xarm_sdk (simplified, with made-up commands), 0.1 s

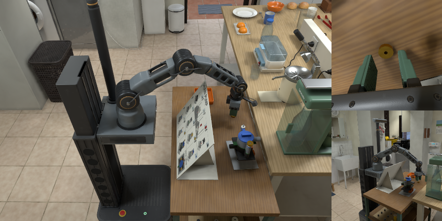R 619 114 928, 0 0 -100, -28 -96 0, 38. Base. Camera 301 -969 1964, -4 72 -69, 100 2 -4
arm.set_servo_cartesian([618.7, 114.1, 927.8, -179.9, -0.2, -16.5])
arm.set_gripper_position(344)
base.move(0.0, 0.0, 0.0)

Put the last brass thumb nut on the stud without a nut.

arm.set_servo_cartesian([619.0, 114.3, 918.0, -179.8, -0.4, -14.0])
